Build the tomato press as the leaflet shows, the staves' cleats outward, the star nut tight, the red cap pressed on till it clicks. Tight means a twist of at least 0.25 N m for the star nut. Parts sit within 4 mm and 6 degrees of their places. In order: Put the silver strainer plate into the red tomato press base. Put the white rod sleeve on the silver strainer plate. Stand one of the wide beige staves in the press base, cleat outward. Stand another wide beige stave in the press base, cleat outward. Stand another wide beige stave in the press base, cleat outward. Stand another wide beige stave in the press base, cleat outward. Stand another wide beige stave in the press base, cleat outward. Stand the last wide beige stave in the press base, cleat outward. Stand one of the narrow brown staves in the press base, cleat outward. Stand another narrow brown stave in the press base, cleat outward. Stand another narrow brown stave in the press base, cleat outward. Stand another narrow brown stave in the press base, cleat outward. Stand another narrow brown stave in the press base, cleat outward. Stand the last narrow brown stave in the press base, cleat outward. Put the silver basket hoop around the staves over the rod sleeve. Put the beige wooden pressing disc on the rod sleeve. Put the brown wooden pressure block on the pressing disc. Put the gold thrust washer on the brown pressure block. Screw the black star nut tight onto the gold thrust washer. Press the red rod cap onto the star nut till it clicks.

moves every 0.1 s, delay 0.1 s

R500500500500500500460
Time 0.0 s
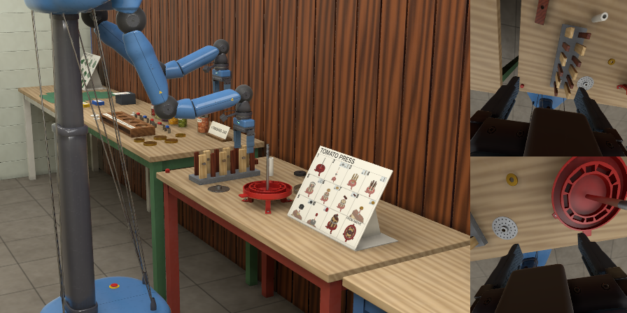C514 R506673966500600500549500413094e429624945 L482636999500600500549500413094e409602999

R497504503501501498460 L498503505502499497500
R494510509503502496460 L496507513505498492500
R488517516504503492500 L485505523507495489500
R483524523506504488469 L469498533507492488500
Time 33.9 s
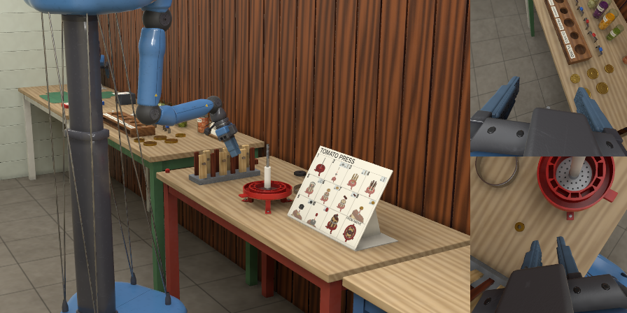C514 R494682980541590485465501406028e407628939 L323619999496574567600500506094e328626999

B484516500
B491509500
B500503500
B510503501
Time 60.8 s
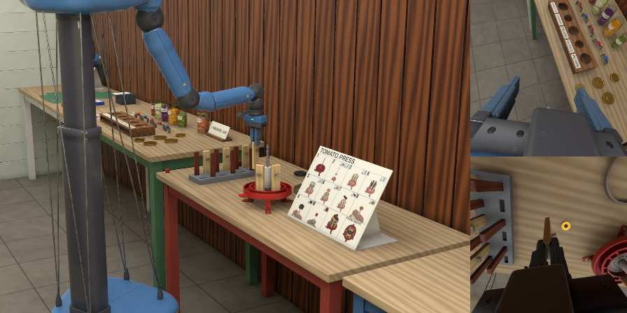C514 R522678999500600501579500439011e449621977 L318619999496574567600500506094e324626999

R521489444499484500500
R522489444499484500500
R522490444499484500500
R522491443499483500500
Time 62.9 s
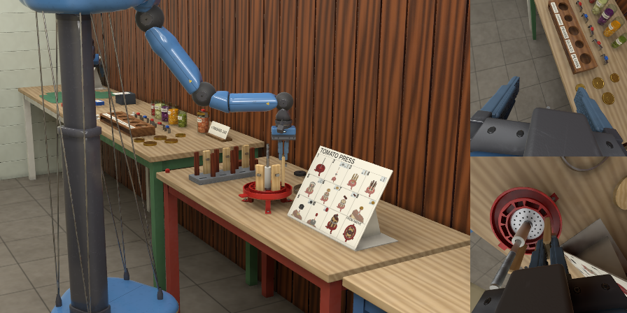C514 R546678945500600500600500498011e466612955 L318619999496574567600500506094e324626999

R499506500
R499506500
R500499500
hold
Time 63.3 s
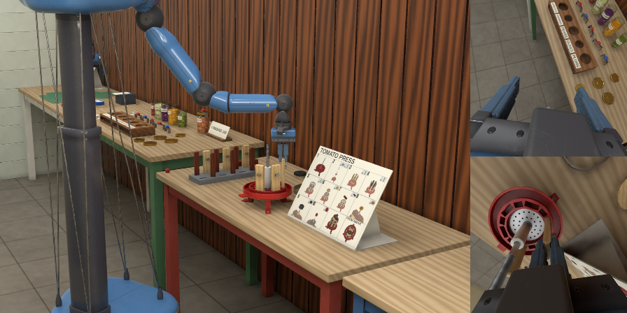C514 R545680945500600499600500498011e466612955 L318619999496574567600500506094e324627999

hold
hold
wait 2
R500501500
R500503501
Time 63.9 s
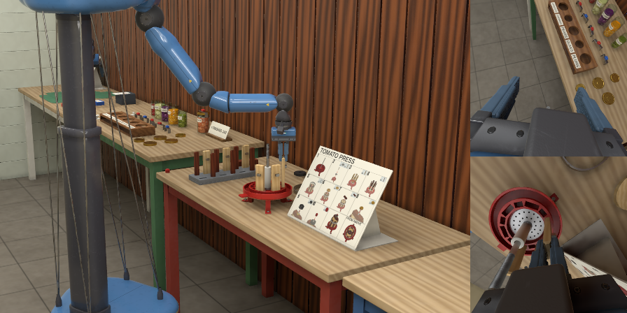C514 R545678945500600500600500498011e466612955 L318619999496574567600500506094e324626999

R500505501
R500506501500500501500
R500505500
R500505500
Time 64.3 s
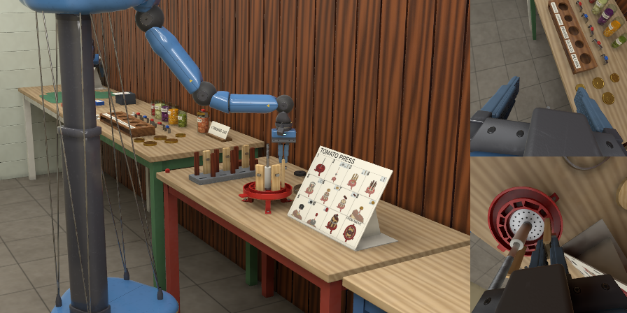C514 R546680945499600499600501498011e467612955 L318619999496574567600500506094e324626999

R499505500
R499505500
R499505500
R500505500
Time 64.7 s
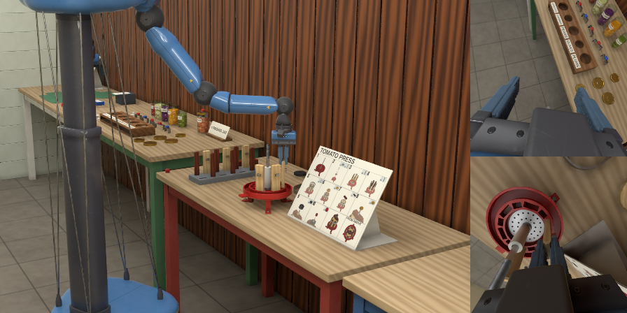C514 R545682945500600499600500498011e467612955 L318619999496574567600500506094e324626999

R500505501
hold
hold
R499503500500500500510
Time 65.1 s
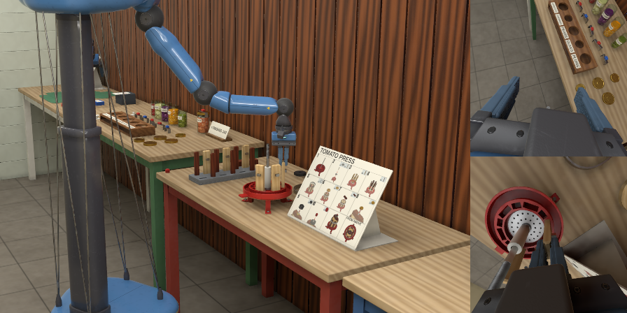C514 R545683945500600499600500498011e468611955 L318619999496574567600500506094e324626999

R500503500500500500509
hold
hold
hold
hold
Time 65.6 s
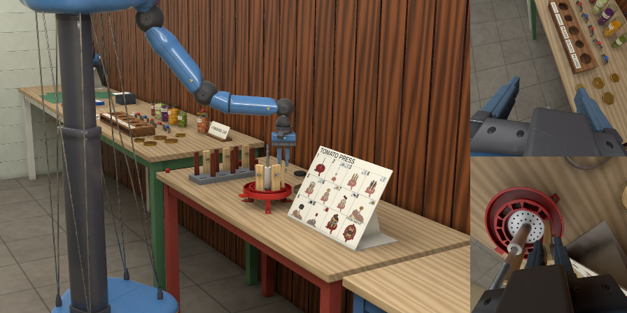C514 R546684945499600499600501498020e468611955 L318619999496574567600500506094e324627999

R499497500
R499487500
R499480503500501500508
R497479511500502500500
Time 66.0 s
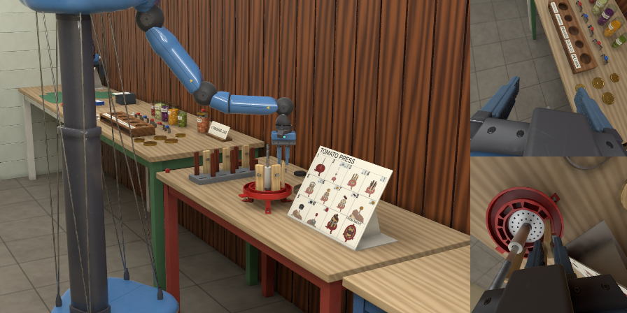C514 R545680945500600499600500498020e466612955 L318619999496574567600500506094e324626999

R492484521500505500500
R485492535500509500500
R477498546500512500500
R468502551500513500500
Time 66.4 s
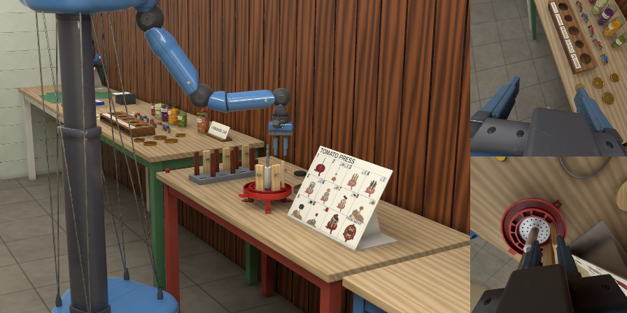C514 R541674957500600499599500488028e459617961 L318619999496574567600500506094e324626999

R462504551500514500500
R458506549501515500500
R456507546501515501500
R455507546501514501500
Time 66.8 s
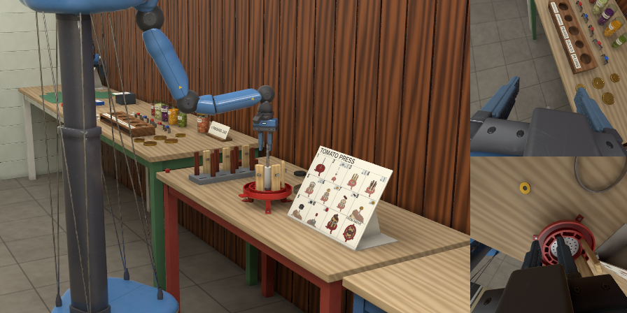C514 R524676980500600499594499466028e443624967 L318619999496574567600500506094e324626999

R455508546501514500500
R455508546500515500500
R455508547500515500500
R455508548501515500500
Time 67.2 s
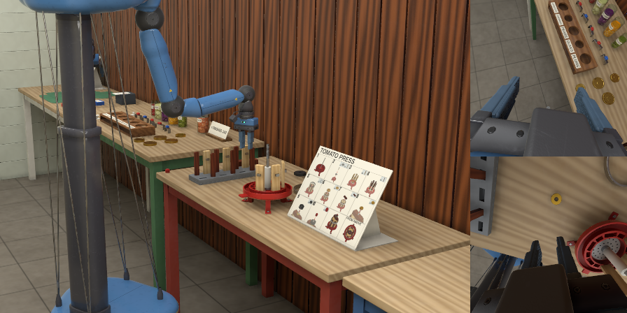C514 R504678999500600499584499446028e430627969 L318619999496574567600500506094e324626999

R456508548501515501500
R457507548501515501500
R457507548501515500500
R458507547501514500500
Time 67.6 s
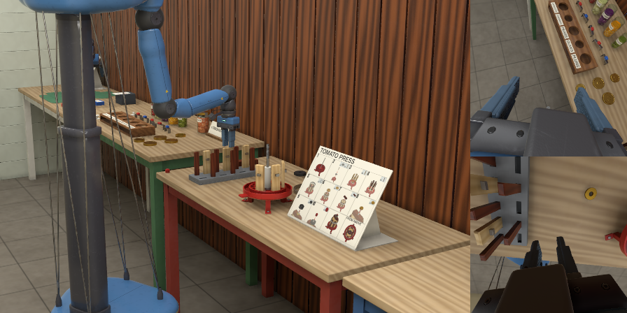C514 R485681999500600499570499428028e424628971 L318619999496574567600500506094e324626999

R460507545501513500500
R465506539501512500500
R472506532501510501500
R481508522501507501500
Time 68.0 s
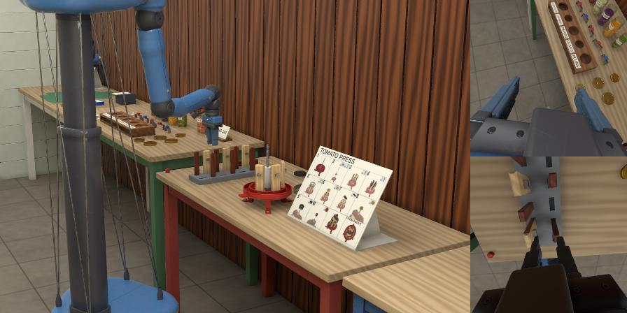C514 R469684999501600499555499416028e423628975 L318619999496574567600500506094e324626999

R489508513501504501500
R496505506
hold
R500501500500500500500
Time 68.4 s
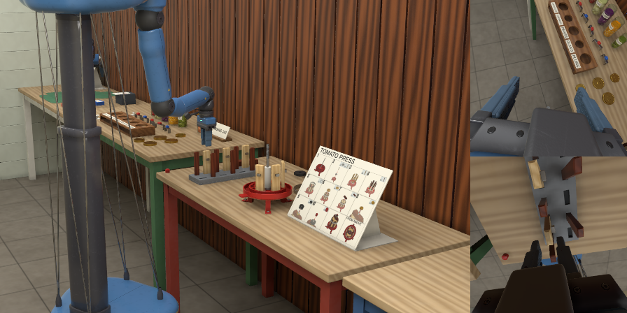C514 R464686999500600500550500414028e423628976 L318619999496574567600500506094e324626999

hold
hold
R500507500
R500514500
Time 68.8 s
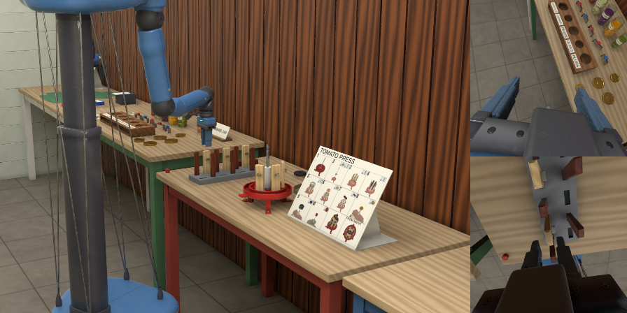C514 R464686999500600500550500414028e423628976 L318619999496574567600500506094e324626999

R500518499
R500519499
R500516500
R500511500500500500472
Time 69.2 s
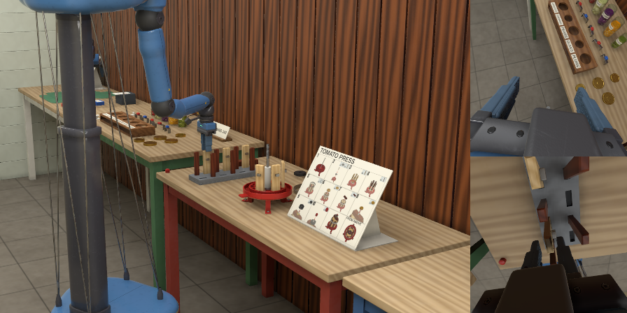C514 R464694999500600500550500414028e423627977 L318619999496574567600500506094e324626999

hold
hold
hold
hold
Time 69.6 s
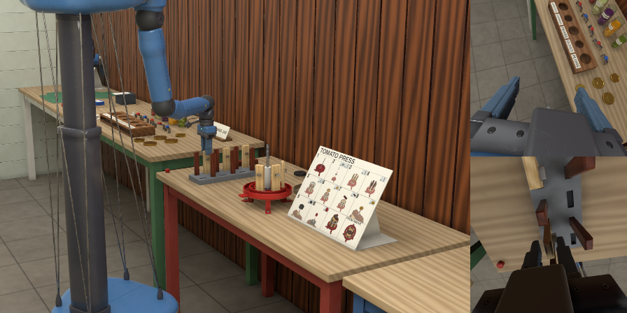C514 R464696999500600500550500414024e423627977 L318619999496574567600500506094e324626999

hold
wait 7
R500501499
hold
hold
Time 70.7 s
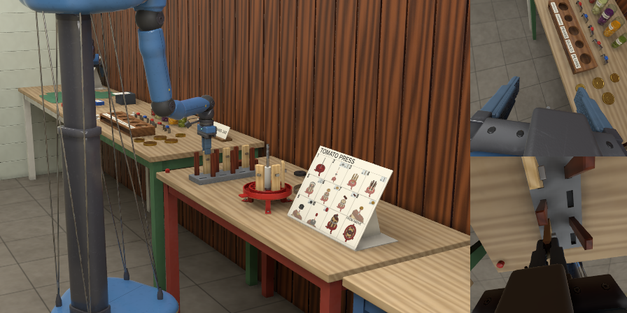C514 R464696999500600500550500414011e423627977 L318619999496574567600500506094e324626999

hold
R500491500
R500480500
R500472500
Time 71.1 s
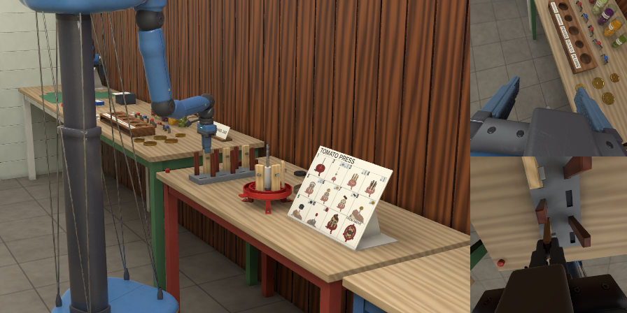C514 R464692999500600500550500414011e423628976 L318619999496574567600500506094e324626999

R500467499501501499500
R500462496501504497500
R500458493502506496500
R502458489503510495500
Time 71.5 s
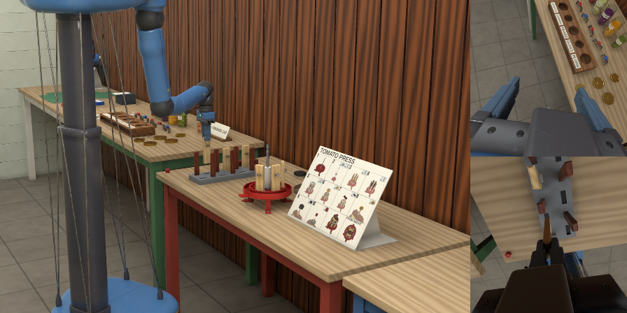C514 R464675999504600502546500411011e421628974 L318619999496574567600500506094e324626999

R505462483503514493500
R509468477502517493500
R514475471502519493500
R521485463501523493500
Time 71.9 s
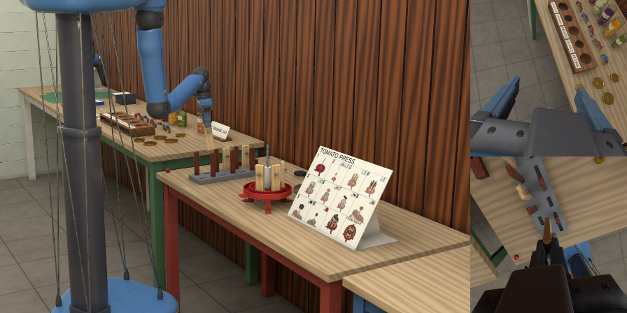C514 R468660999515599504523500403011e418629968 L318619999496574567600500506094e324626999

R526494455500526495500
R530502450500528497500
R531507447499529498500
R531509446499530500500
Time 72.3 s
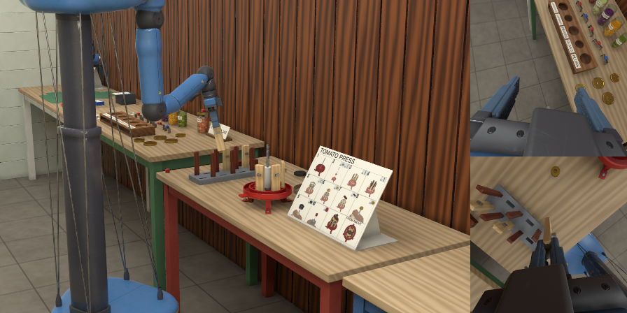C514 R480659999520598497481500402011e414629962 L318619999496574567600500506094e324626999

R530510445500531502500
R529510445501532503500
R529510446502533503500
R528510446502534503500
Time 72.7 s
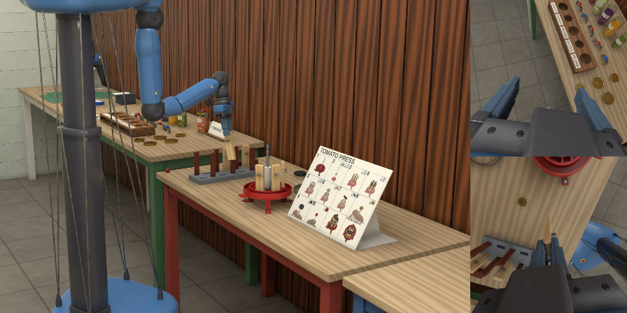C514 R493663987512599491437501422011e416629962 L318619999496574567600500506094e324626999

R528509446503534504500
R528509447504533503500
R528510448505533502500
R526512452505530502500
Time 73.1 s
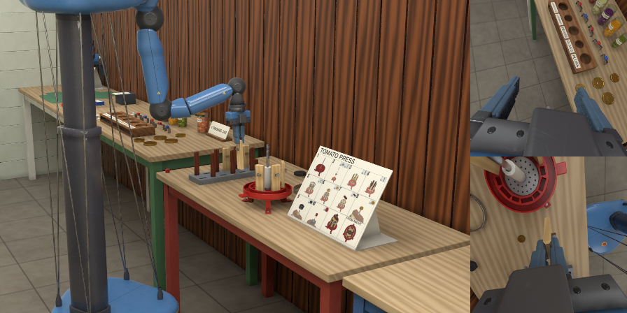C514 R504667964503600494407500463011e425628962 L318619999496574567600500506094e324626999

R523513458504526501500
R519514466503521501500
R516514474503516500500
R511513482502511500500
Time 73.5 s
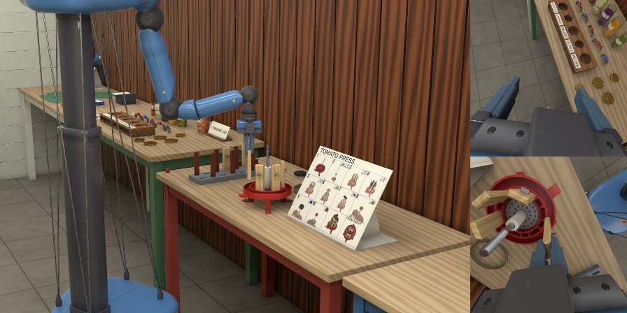C514 R513673948500600500400500496011e435627959 L318619999496574567600500506094e324626999

R506511490501506500500
R503506495
hold
hold
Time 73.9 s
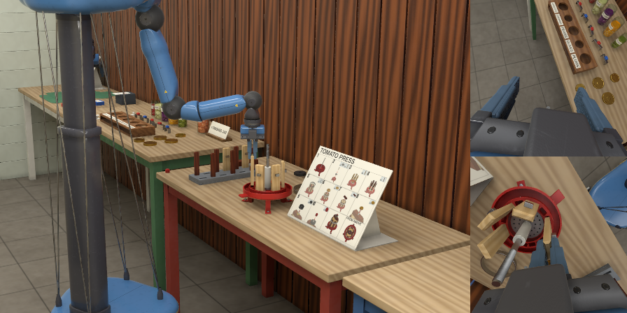C514 R514676945500600501400500501011e436626958 L318619999496574567600500506094e324626999

hold
R500502500
R500504500
R500506500500501500500
R500506500
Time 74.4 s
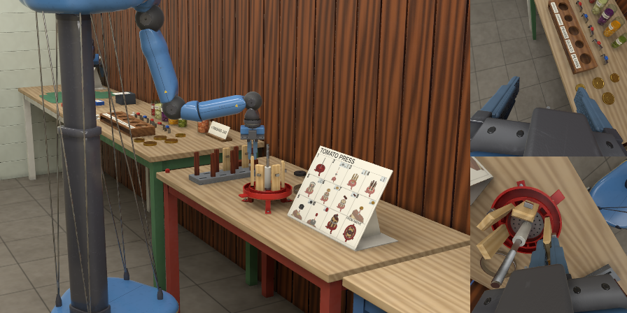C514 R514677945500600501400500501011e436626958 L318619999496574567600500506094e324626999

R499506500
R499506500
R500506500
R500505500
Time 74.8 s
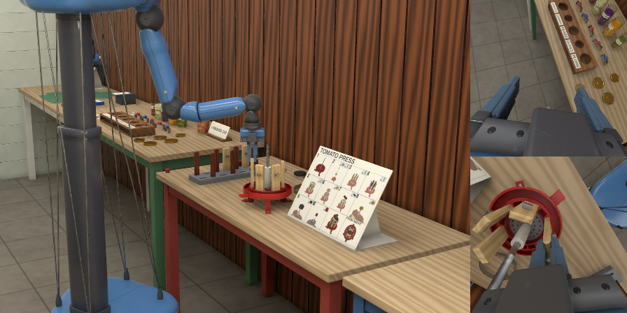C514 R514680945500600501400500502011e436626958 L318619999496574567600500506094e324626999

R500505500
R500506500
R500506500
R500506500
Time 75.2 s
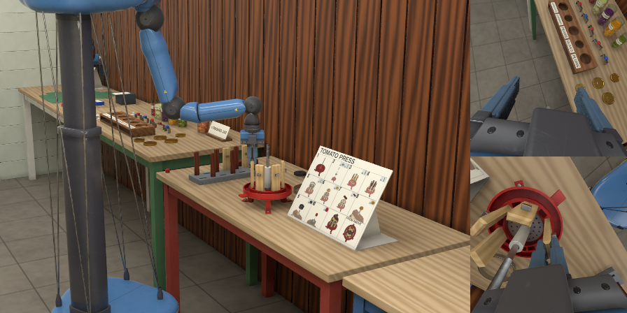C514 R514682945500600501400500502011e436626958 L318619999496574567600500506094e324626999

R500504500
R500502500
hold
hold
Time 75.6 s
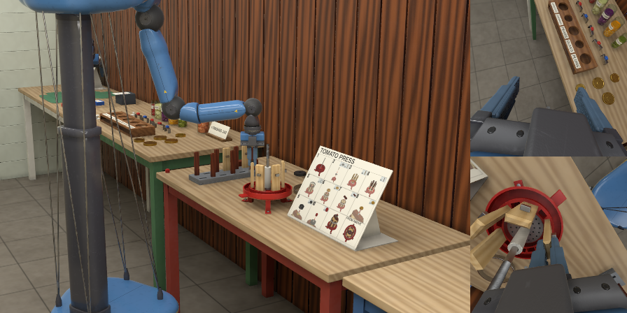C514 R514683945500600501400500502011e436626958 L318619999496574567600500506094e324626999

R500502500500500500510
R500502500500500500509
hold
hold
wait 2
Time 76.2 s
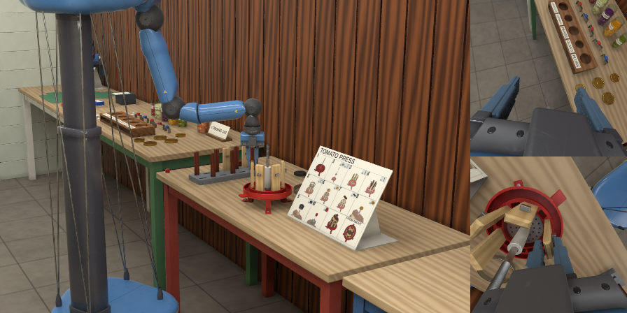C514 R514683945500600501400500502020e436627958 L318619999496574567600500506094e324627999

R500499500
R499490500
R499481501500499500508
R499480508499496500500
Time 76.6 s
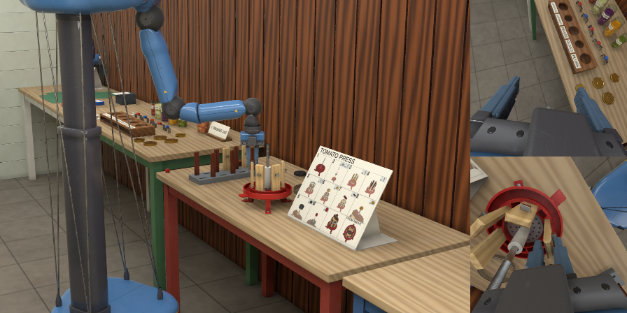C514 R514680945500600501400500502020e436627958 L318619999496574567600500506094e324626999

R499483519499491500500
R498490535498483500500
R496496549497477500500
R496500557497473499500
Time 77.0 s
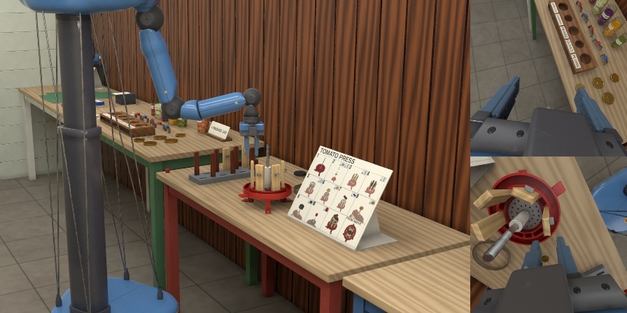C514 R514674957500600498402500482028e434627962 L318619999496574567600500506094e324626999

R496503562497470498500
R497505564497468498500
R498507563497468498500
R499508563498469498500
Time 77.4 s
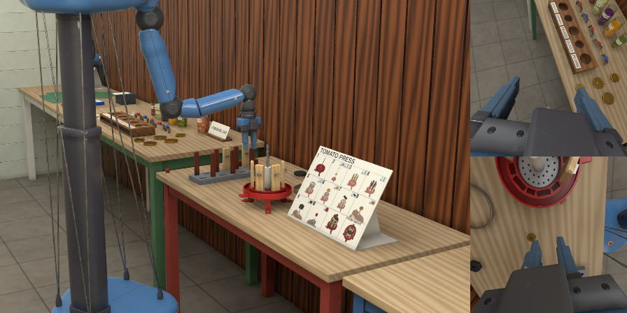C514 R512675984505600493420500440028e433627968 L318619999496574567600500506094e324626999

R498508564498469497500
R499508565498469497500
R499508565499469497500
R499508565500468496500
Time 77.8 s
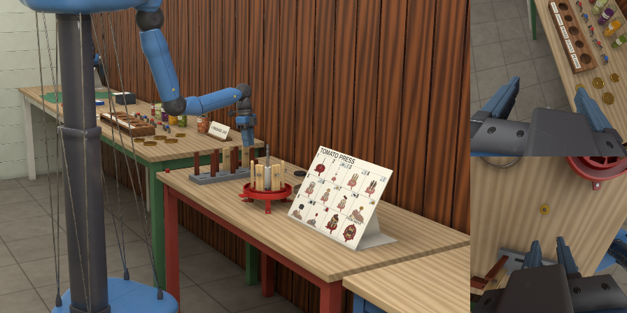C514 R512678999512599493456499410028e437625977 L318619999496574567600500506094e324626999

R498508565500468496500
R498508565500469496500
R498507565501469496500
R498507563502470497500
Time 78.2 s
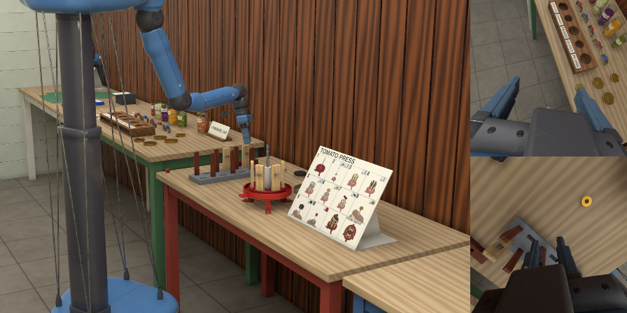C514 R511682999520598500503499400028e442621988 L318619999496574567600500506094e324626999

R499506558502472497500
R499505549502477497500
R499505539502481498500
R499507527501487499500
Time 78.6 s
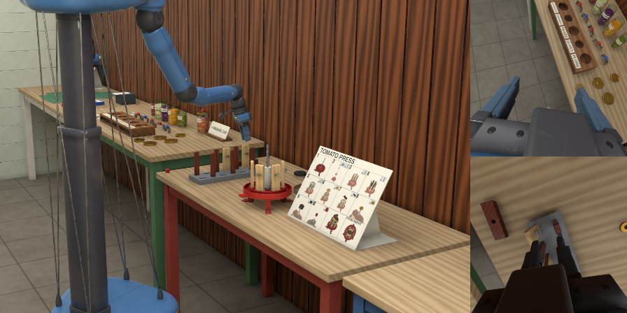C514 R510684999522597509541500409028e447614999 L318619999496574567600500506094e324626999

R500507516501492499500
R500505507501496499500
hold
hold
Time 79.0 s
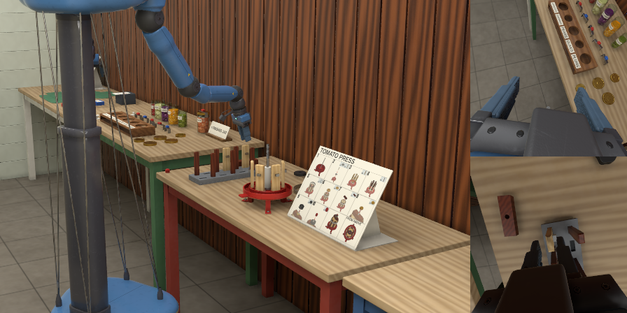C514 R510686999523597513550500414028e448612999 L318619999496574567600500506094e324626999

hold
hold
R501507500
R501514500
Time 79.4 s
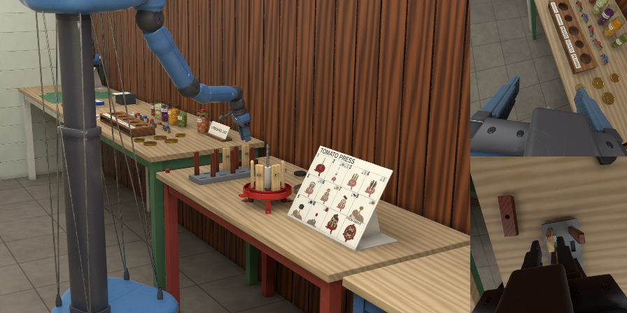C514 R510687999523597513550500414028e448611999 L318619999496574567600500506094e324626999

R501519499
R500520499
R500515500
R500510500500500500472
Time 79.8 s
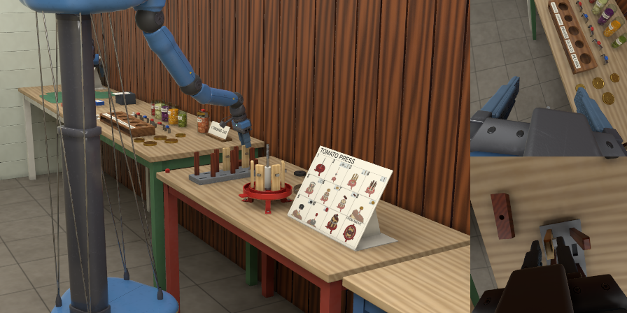C514 R511695999522597513550500414028e450609999 L318619999496574567600500506094e324626999

hold
hold
hold
hold
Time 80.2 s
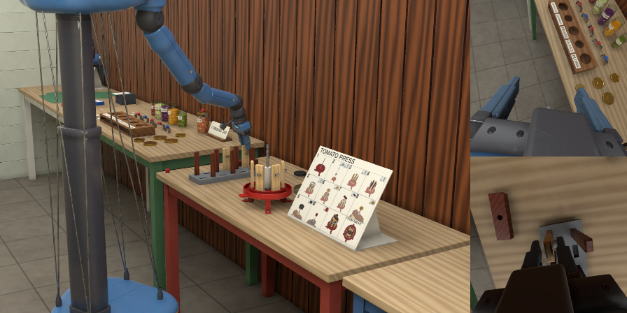C514 R511696999522597513550500414015e451608999 L318619999496574567600500506094e324626999

hold
R500501500
hold
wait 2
R500490500
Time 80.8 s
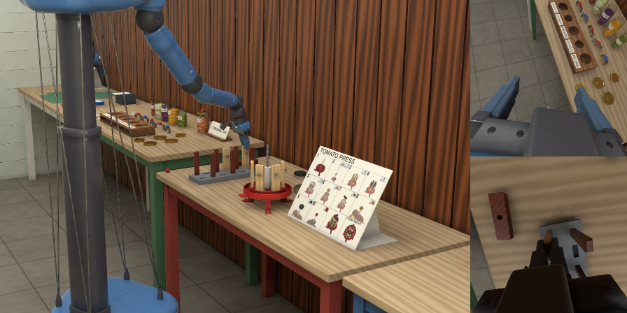C514 R511696999523597513550500414011e451608999 L318619999496574567600500506094e324626999

R500478500
R501469500501498499500
R501464498501495498500
R501457494503488496500
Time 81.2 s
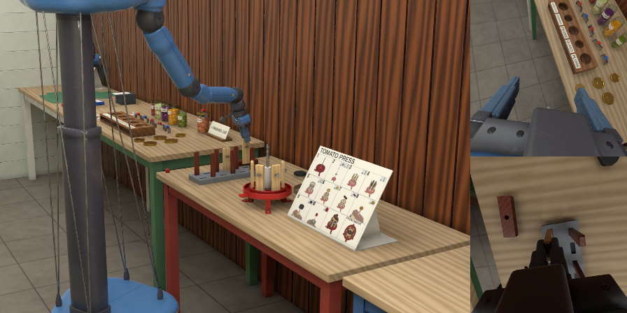C514 R511683999524596515553500415011e447613999 L318619999496574567600500506094e324626999

R502451490505480495500
R501454482504475496500
R500460473503474497500
R502471463501474498500
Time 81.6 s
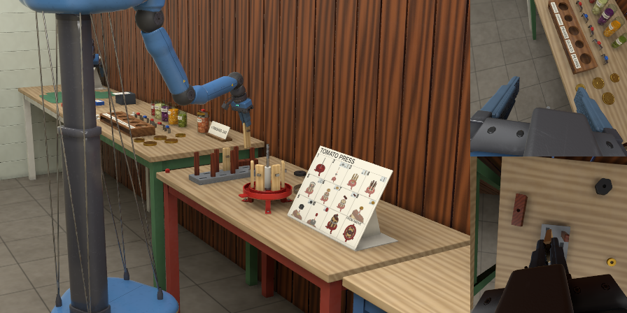C514 R511663999522593529579500438011e442620990 L318619999496574567600500506094e324626999

R506482455500473500500
R511492447499471501500
R515499441499470501500
R517504438498470500500
